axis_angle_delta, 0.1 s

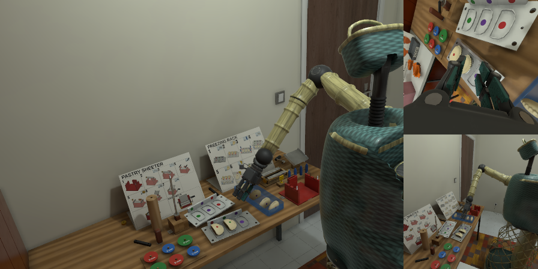R 607 169 139, 6 66 -75, 23 -74 -63, 32. Base. Camera -506 886 1046, 83 -41 -39, -48 -87 -11

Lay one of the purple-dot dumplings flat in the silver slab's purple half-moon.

position: 1.1 -2.0 0.6; rotation: -0.48 -0.19 0.86 8.8
base: 0.0 0.0 0.0
